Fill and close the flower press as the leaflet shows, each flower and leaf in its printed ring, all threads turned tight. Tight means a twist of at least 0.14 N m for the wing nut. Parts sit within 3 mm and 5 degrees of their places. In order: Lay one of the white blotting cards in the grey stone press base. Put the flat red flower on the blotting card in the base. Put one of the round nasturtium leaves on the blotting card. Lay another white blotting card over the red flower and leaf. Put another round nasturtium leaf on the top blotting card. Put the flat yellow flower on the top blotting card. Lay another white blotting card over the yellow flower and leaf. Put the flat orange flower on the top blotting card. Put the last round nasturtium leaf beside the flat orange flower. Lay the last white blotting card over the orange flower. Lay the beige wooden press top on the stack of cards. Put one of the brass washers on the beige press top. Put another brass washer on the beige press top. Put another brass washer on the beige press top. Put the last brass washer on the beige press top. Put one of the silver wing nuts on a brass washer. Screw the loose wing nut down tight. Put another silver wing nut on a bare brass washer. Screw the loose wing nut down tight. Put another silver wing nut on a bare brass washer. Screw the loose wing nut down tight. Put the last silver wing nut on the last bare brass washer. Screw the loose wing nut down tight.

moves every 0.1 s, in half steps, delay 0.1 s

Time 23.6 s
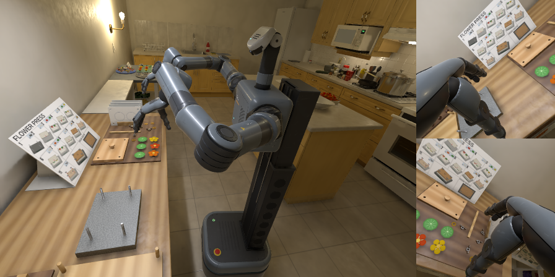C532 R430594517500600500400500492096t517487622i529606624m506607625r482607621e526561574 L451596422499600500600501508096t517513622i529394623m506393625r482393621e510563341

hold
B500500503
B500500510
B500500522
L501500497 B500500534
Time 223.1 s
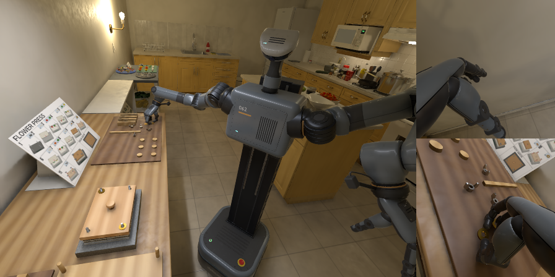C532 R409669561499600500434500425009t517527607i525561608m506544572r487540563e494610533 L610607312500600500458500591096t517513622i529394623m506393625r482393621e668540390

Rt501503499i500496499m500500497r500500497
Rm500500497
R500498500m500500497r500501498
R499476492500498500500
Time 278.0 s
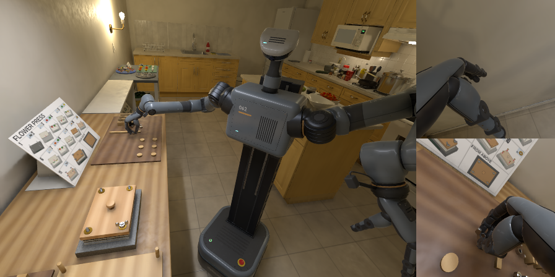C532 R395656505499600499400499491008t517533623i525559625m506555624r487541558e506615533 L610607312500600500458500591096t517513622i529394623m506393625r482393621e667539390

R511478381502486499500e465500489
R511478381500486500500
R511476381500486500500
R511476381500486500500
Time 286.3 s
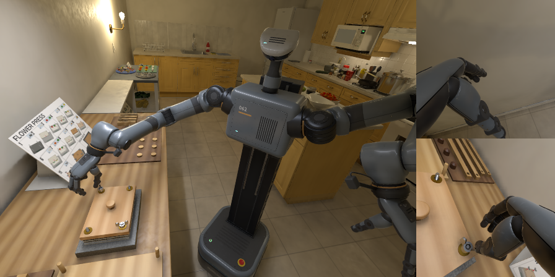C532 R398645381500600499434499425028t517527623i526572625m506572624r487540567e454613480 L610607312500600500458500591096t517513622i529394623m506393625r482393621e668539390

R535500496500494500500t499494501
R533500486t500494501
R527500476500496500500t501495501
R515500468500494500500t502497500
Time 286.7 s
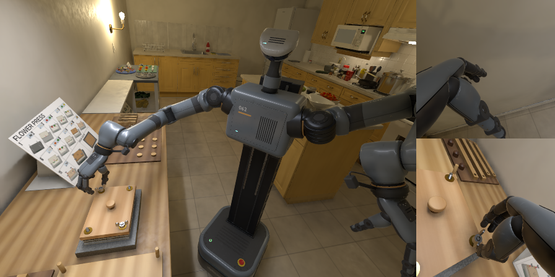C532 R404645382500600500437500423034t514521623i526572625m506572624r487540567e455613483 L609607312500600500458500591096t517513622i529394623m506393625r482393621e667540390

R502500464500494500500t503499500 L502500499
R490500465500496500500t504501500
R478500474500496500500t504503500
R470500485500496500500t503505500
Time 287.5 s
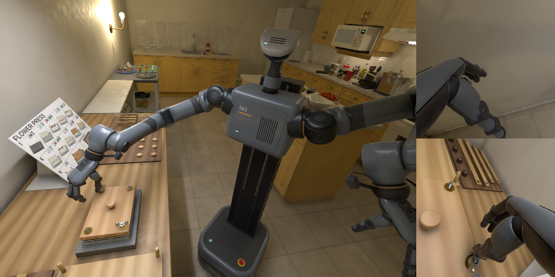C532 R399645374500600499442500418035t520520624i526572625m506572624r487540567e453612474 L610607312500600500458500591096t517513622i529394623m506393625r482393621e668539390

R498502536500496500500t496501499
R509502537501494502500t496498500 L498500501
R523502529500494500500t497496501
R530502515500494500500t498494501
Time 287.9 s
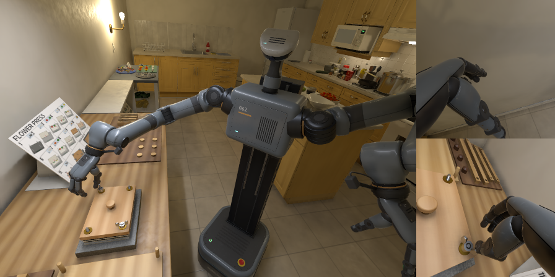C532 R398645381500600500446500416028t517527622i526572625m506572624r487540567e453611480 L610607312500600500458500591096t517513622i529394623m506393625r482393621e668540390

R535502501t499493501 L503500501
R534500488500496500500 L502500499
R527500476500494500500t501495500
R517498467500494500500t502497500
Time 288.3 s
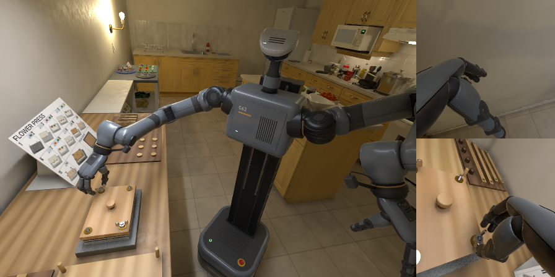C532 R405645382500600500448499414034t514521624i526572625m506572624r487540567e454612484 L609607312500600500458500591096t517513622i529394623m506393625r482393621e667540390

R502500464500496500500t503499500 L502500499
R491498467500496500500t504501500
R480500474499494498500t503504500
R471500484t502506500
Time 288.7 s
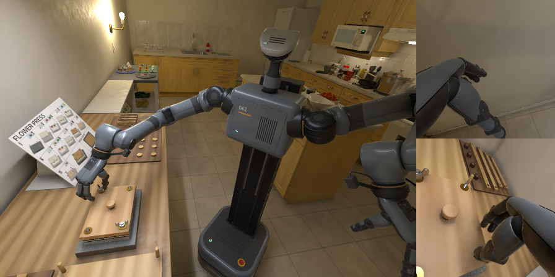C532 R406645375500600500452500412040t516515624i526572625m506572624r487540567e453612478 L610607312500600500458500591096t517513622i529394623m506393625r482393621e667539390

R467500499500496500500t501507500
R466500512501496502500t499507499
R471500525501496502500t498506499
R482502534500494500500t496504499
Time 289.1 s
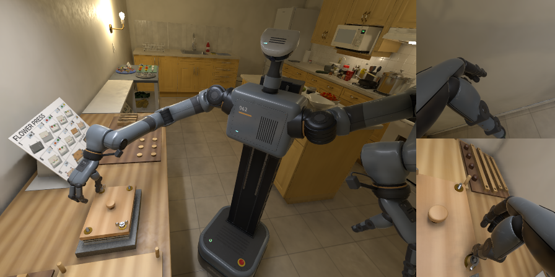C532 R401645373500600500455500411035t520520624i526572625m506572624r487540567e452611474 L610607312500600500458500591096t517513622i529394623m506393625r482393621e668539390

R494502537500494500500
R507502538500496500500t496498501 L498500501
R521502530500496500500t497495501 L498500501
R531502517500494500500t498494501
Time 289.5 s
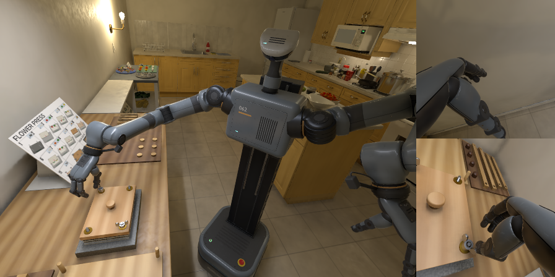C532 R399645380500600500458500409028t517527623i526572625m506572624r487540567e452610480 L610607312500600500458500591096t517513622i529394623m506393625r482393621e668540390

R535500501500494500500t500494501
R534500488500496500500t501495501
R527500478500496500500 L502500499
R519500473500494500500t502498500
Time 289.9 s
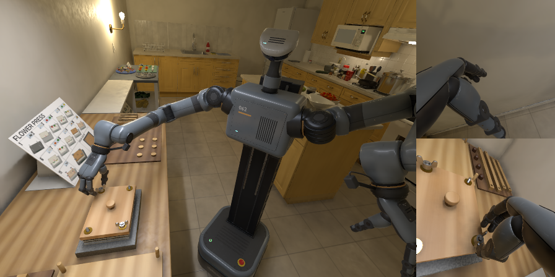C532 R405645382500600500461499408035t514521624i526572625m506572624r487540567e454611484 L609607312500600500458500591096t517513622i529394623m506393625r482393621e667540390

R510500476t503500500
R502500490t504502500
R497502512
R492506532t503504499
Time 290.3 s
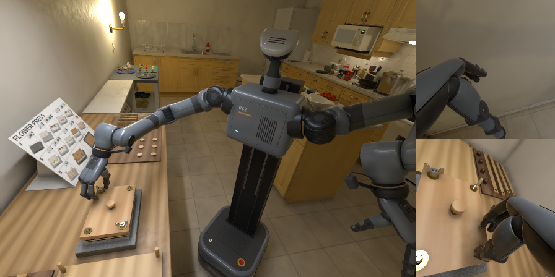C532 R408646377500600500464500407039t516517624i526572625m506572624r487540567e453612481 L610607312500600500458500591096t517513622i529394623m506393625r482393621e667539390

R490508532t501503499
R489508526t499501500
R491504515
Rt499500500
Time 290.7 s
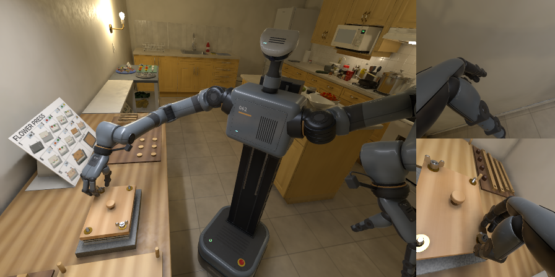C532 R406647383500600499464499407035t518521623i526572625m506572624r487540567e454611486 L610607312500600500458500591096t517513622i529394623m506393625r482393621e668539390

hold
hold
Rt500503500i500497500m500498500
Rt500505500i500495500m500496500
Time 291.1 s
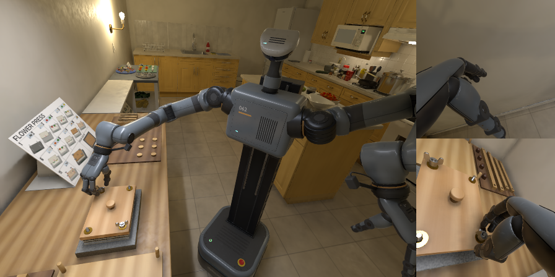C532 R406647384500600500464499407035t517521623i526572625m506572624r487540567e454611486 L610607312500600500458500591096t517513622i529394623m506393625r482393621e668539390

Ri500495500m500496500
Rt500504500i500495500m500496500
Rt500504500i500495500m500496500
Rt500504500i500495500m500496500
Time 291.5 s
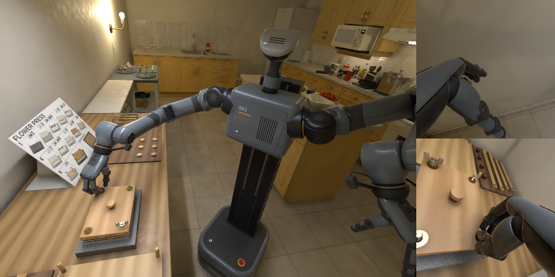C532 R406647384500600500464500407023t517526624i525566625m506567624r487540567e454611486 L610607312500600500458500591096t517513622i529394623m506393625r482393621e667539390

Rt500504500i500495500m500496500
Rt500504500i500495500m500495500
Rt500504500i500499500m500495500
Rt500504500m500495500
